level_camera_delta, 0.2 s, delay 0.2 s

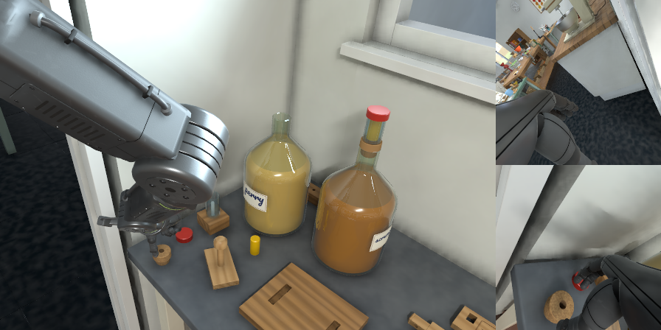R -178 651 631, 0 100 0, 18 0 98, 52, tips 13 7 104, 20 72 105, 5 71 105, -8 34 55, -18 33 50. L -572 355 720, 0 100 0, -30 0 -95, 81, tips 13 10 103, 18 -89 104, 3 -90 105, -11 -90 102, -24 -88 86. Base. Camera 714, 2 57 82, 100 -3 0

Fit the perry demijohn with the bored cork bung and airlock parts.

R499528499500500500501t500500500i500500500m500500500r500500500l501500500 L500500500 B500500500
